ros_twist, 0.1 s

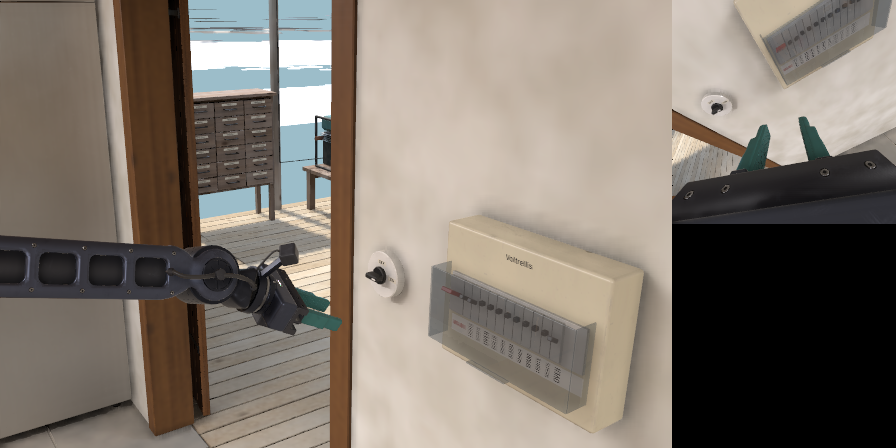R 635 -120 1369, 88 -7 -46, -19 -96 -22, 41. Camera 71 -970 1841, 54 79 -30, 83 -56 1

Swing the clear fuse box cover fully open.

twist: {linear: {x: 0.038, y: -0.088, z: -0.055}, angular: {x: -0.03, y: -0.24, z: -0.16}}
gripper: {position: 0.041}
